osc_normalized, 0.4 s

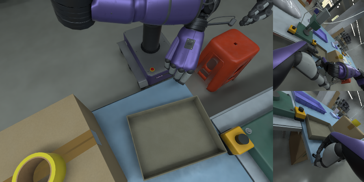R 679 -205 37, 0 0 -100, 69 -73 0, 0, tips 29 69 196, 32 93 198, 12 78 113, -17 74 101, -38 72 92. L 572 56 333, -12 -98 -17, -93 5 35, 168, tips 26 18 216, 37 -182 218, 7 -183 219, -22 -184 213, -49 -181 180. Camera 941 -565 669, -41 16 -90, 41 91 -2

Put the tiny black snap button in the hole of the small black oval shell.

[-0.002, -0.007, -0.022, 0.000, 0.000, 0.000, 1.00, 0.000, 0.000, 0.000, 0.000, 0.000, 0.000, 0.000, 0.000, 0.000, 0.000, 0.000, 0.000, 0.000, 0.000, 0.000, 0.000, 0.000, 0.000, 0.000, 0.000, 0.000, -1.00, 0.000, 0.000, 0.000, 0.000, 0.000, 0.000, 0.000, 0.000, 0.000, 0.000, 0.000, 0.000, 0.000, 0.000, 0.000]
